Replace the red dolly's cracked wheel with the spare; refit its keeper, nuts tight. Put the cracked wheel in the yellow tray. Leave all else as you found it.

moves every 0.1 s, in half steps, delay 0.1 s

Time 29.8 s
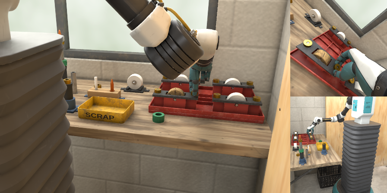C520 R545581493501600500502500600018t515529624i524562625m506563626r490542556l478542551e513526396

R501496498499414502500
R501496498499412502500
R501496498499412502500
R501494498500420500500
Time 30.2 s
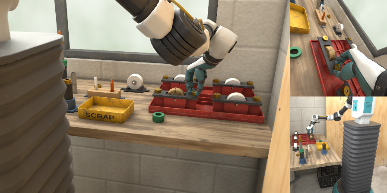C520 R545581494501600500447500585018t515529624i524562625m506562625r489543556l478542551e516521407

R498494499499438502500
R498494499499468502500
hold
hold
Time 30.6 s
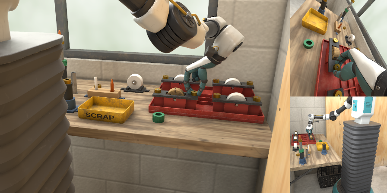C520 R545581494500600500421500562018t516529624i524562625m506562625r489543556l478542551e514518423

hold
R499494497500504500500t499506498i499497499m500496498
R499492497498512499500t501500500i500500501m500499500
R501492498498538499500t500498500i500502500m500502500
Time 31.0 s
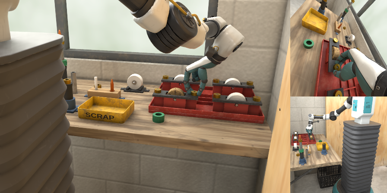C520 R545581494500600501422500562019t516529624i524563625m506562625r489543556l478542551e514518423

R501492498498564499500t500496500i500504500m500504500
R498492495500582500500t499495500i500505499m500507500r500499502l500499501
R496494494501588503500t499497500i500505500m500506500r501496504l501498505
R494494498501586503500r500499505l500499503
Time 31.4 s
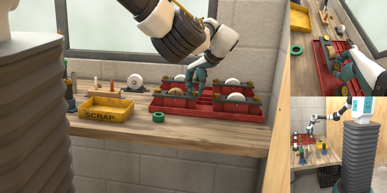C520 R546581494501600499448501585026t516525624i524567625m506566625r490543556l478542551e517520409

R496496501502586501500i500501500r500499503l501498505
R495496502500584500500r500500506l500500503
R496498501500586500500
R497498501500588500500r500499505l500500502
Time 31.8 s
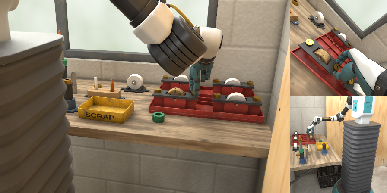C520 R545580493500600500509500600031t515524624i524570625m506570625r490540563l478540557e515524396

R498500499500594500500r500500502
R498500499500602500500
R498498499498606499500l501500501
R497498501498610499500
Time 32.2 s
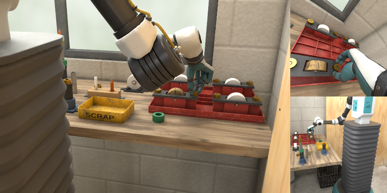C520 R545580493499600501567500574031t515524624i524570625m506570625r490540566l478540558e504533397

R497498501498610499500
R497500501498610499500l500499501
R498500499498610499500
R498500499497610501500
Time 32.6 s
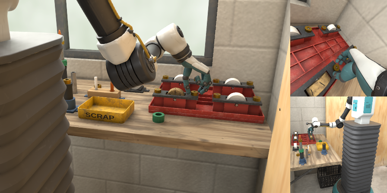C520 R545580493500600501599500511031t515524624i524570625m506570625r490540566l479539559e491540413

R498500499497610501500
R496500501497610501500
R496498499496602501500
R496498499497588501500
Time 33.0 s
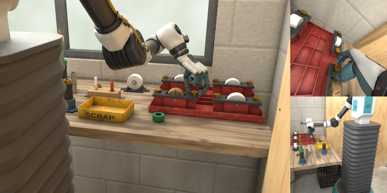C520 R545581494500600501581501441031t515524624i524570625m506570625r490540566l478539560e485533434

R497496497498560499500
hold
R495496496500508500500
R497496497
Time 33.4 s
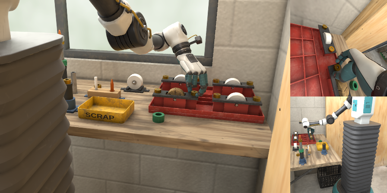C520 R545581494500600500556500417031t515524624i524570625m506570625r490540566l478539560e486523448

hold
Rt500505500i500496500m500495500
hold
R498496499500498500500t500505500i500496500m500495500
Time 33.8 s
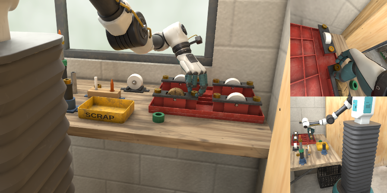C520 R545581494500600500556500417030t515524624i524569625m506569625r490540566l478539560e486523448

Rt500505500i500495500m500495500
Rt500500499m500495500
R497496497500498500500t500499500i500495500m500500499
Rt500505499i499499500m500498499
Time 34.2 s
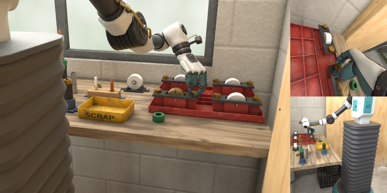C520 R545581494500600500557500418021t515528624i524563626m506564626r490540566l478539560e486523448

R498496499500492500500t501512498i499498499m500496498r500500498l501501498
R496496499500484500500t501515496i499496498m500494498r500500497
R497496497500466500500t501511497l501501497
R499496497500446500500r500500497
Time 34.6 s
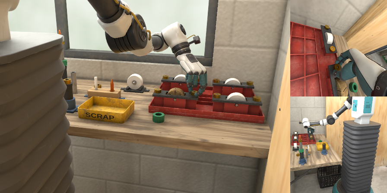C520 R545581494500600500561500421019t516530624i524564625m506564625r490540564l479540558e486524446

R499496497500420500500t499510498r500500497l500500498
R499496497502400501500t499510497l500500498
R499496496503392499500t499511497m500494498r500500497l500500498
R499496497503390499500t499513496i499495499l500501498
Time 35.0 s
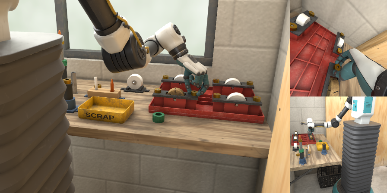C520 R545581494499600500594501467019t516529625i524563625m506564625r490540561l479540555e485535432

R499496497501390498500t499515496i499494499m500493498r500501497l500501498
R499496497500388500500l500501498
R499496497500390500500i499494498r500501498l500501498
R501496498502390501500r500501498l500501498
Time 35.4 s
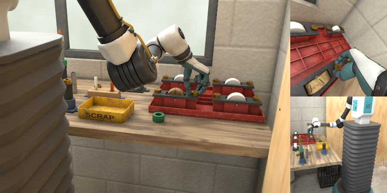C520 R545581494500600500595500531018t516530624i524563625m507563625r490541558l478541553e492540411

R501496498502392501500
R501496498502394501500
R501496498502402501500t498515495r499501499
R501496498501410503500
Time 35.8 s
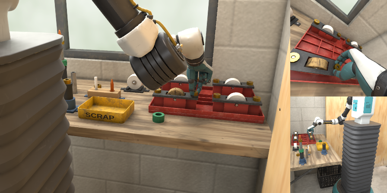C520 R545581493500600500543500590018t516530624i524563625m507564626r490542556l478542551e506532396

R501496498499414502500
R500496500499414502500
R502496501500416500500
R502496501501416503500
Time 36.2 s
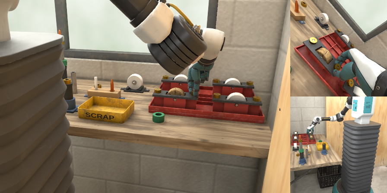C520 R545581493501600499486501599018t516530624i524563625m507564626r490542556l478542551e515524397

R502496501499412502500
R500496500499412502500
R500496500499420502500t498513496m499492496r500501500
R497494501501442503500
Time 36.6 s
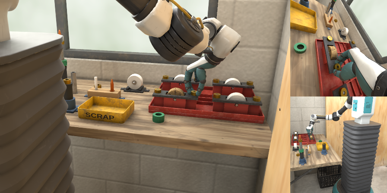C520 R545581493501600500434501575018t516530624i524563625m507564626r490542556l478542551e516520412

R497494501499470502500
hold
hold
Rt497513496m500493498
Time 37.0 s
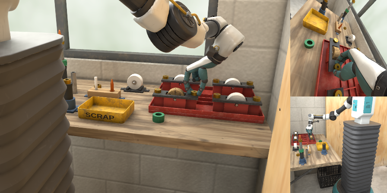C520 R545581493500600500421500561018t516530624i524563625m506564625r490543556l478542551e514517424

R498494499500506500500t499506498i499497499m500496499
R497492501500514500500t500499500i500501500m500500499
R500492500500538500500t500498500i500503500m500502500
R500492500500564500500t500496500i500505500m500504500
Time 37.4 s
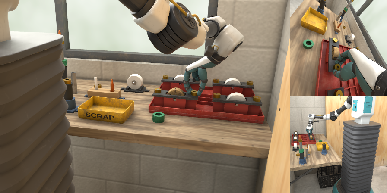C520 R545581494501600500424500565021t516528624i524564625m506564625r490543556l478542551e514518422

R497494497499582502500m500505500
R495494496499588502500t500497500
R494494498502588501500t500498500i500501500m500502500r500500503l500500502
R494494500502586501500t499499500i500501500r500500504l501498505
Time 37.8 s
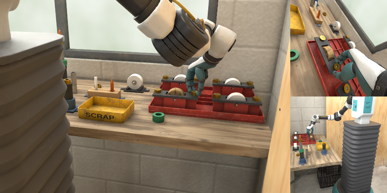C520 R546581493500600499468501595029t516525624i524569625m506569625r490543556l478542551e517521405

R496496501502584501500t499499500r500499504l500498503
R497498501500586500500r500498506l501498505
R497498501500588500500r500499504l500500503
R497498501500592500500i499500500r500500502
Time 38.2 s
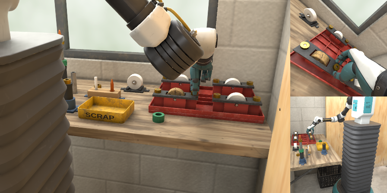C520 R545580493500600500517500599030t515524624i524569625m506570625r490542561l478540555e513526395

R497498501500600500500r500500502l500500502
R497498501498608499500
R498498499498610499500
R498500499498610499500r500499501
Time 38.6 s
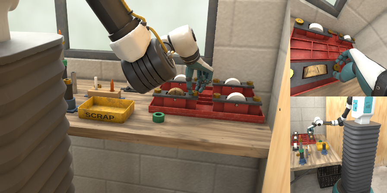C520 R545580493499600501573500568030t515524624i523570625m506570625r490541564l478540559e501536400

R498500499498612499500r500499501l501499501
R497500501497612501500
R497498501497612501500
R497500501496610501500
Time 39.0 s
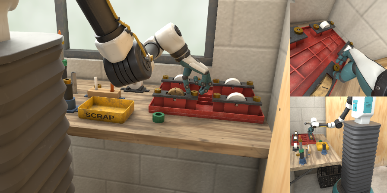C520 R545580493500600502600500493030t515524624i523570625m506570625r490540566l479539560e488539418

R496500499496610501500
R496498499497602501500
R496496499498588499500
R497496497498560499500
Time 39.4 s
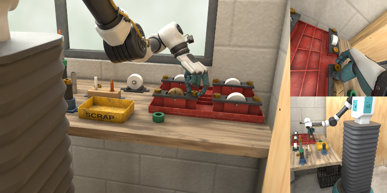C520 R546581494500600501571500430030t515524624i523570625m506570625r490540566l479539560e485530439

R495496496500530500500
hold
hold
hold
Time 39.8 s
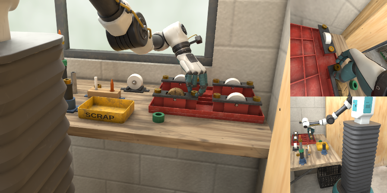C520 R545581494500600500556500417030t515524624i523570625m506570625r490540566l479539560e486523447

Rt500504500i500496500m500495500
hold
R498496499500498500500t500504500i500496500m500495500
Rt500504500i500496500m500495500
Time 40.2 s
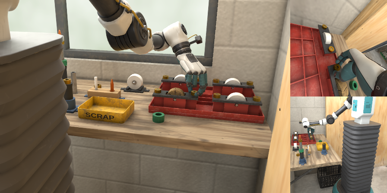C520 R545581494500600500556500417024t515527624i523566625m506565625r490540566l479539560e486523447

Rt500504500i500496500m500495500
R499496497500498500500t500499500i500496500m501500500
R499496497500492500500t500501500i501500500m500499499
R499496497500484500500t500507498i500498499m500496498r500500499l500501499
R496496499500468500500t501514497i499496499m500493498r500500497l501500497
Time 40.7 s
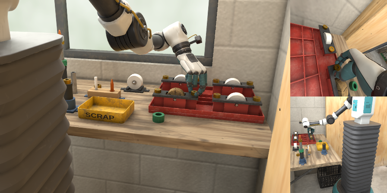C520 R545581494500600500558500419021t515527625i524563626m506564626r490540566l479539560e486524447

R496496499500448500500t501516495i499494498m500493497
R499496497500422500500t501514496r500500497l501500497
R499496497500404500500t500514496i499493498m499492497r500500497l501500497
R499496497500394500500
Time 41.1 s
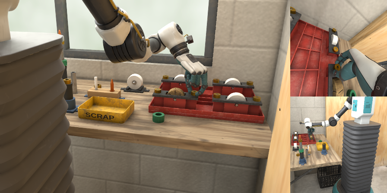C520 R545581494499600500581500442018t516530624i524563625m506563625r490540563l479539557e485532437

R499496497503390499500r500500497l500500498
R499496497502388501500r500500497l500500498
R499496497502388501500
R499496497500390500500r500501498l500501498
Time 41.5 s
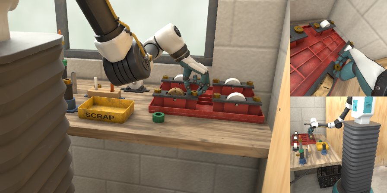C520 R545581494500600500599500511018t516529624i524562625m506562625r490540560l479539554e489539416

R499496497502388501500
R499496497502390501500
R499496497502394501500t499514496r500501499l500501499
R499496497502402501500
